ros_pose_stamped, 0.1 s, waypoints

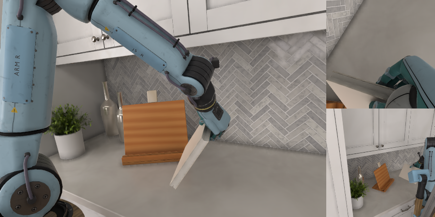R 660 -310 1136, 52 64 -57, 32 -76 -56, 16, tips 14 30 124, 20 61 125, 4 61 125, -13 61 122, -28 59 109. Camera 47 -578 1362, 79 56 -23, 55 -83 -11
pose: {position: {x: 0.6596, y: -0.3097, z: 1.1360}, orientation: {x: -0.884, y: -0.060, z: -0.315, w: 0.340}}
gripper: {position: 0.0156}
thumb: {thumb_x: 0.0144, thumb_y: 0.0301, thumb_z: 0.1239}
index: {index_x: 0.0198, index_y: 0.0607, index_z: 0.1253}
middle: {middle_x: 0.0040, middle_y: 0.0608, middle_z: 0.1253}
ring: {ring_x: -0.0130, ring_y: 0.0605, ring_z: 0.1218}
little: {little_x: -0.0285, little_y: 0.0589, little_z: 0.1093}

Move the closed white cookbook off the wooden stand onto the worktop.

pose: {position: {x: 0.6438, y: -0.3216, z: 1.1353}, orientation: {x: -0.903, y: -0.005, z: -0.303, w: 0.303}}
gripper: {position: 0.0011}
thumb: {thumb_x: 0.0244, thumb_y: 0.0728, thumb_z: 0.1009}
index: {index_x: 0.0196, index_y: 0.0358, index_z: 0.1143}
middle: {middle_x: 0.0049, middle_y: 0.0486, middle_z: 0.1196}
ring: {ring_x: -0.0125, ring_y: 0.0563, ring_z: 0.1203}
little: {little_x: -0.0272, little_y: 0.0560, little_z: 0.1085}
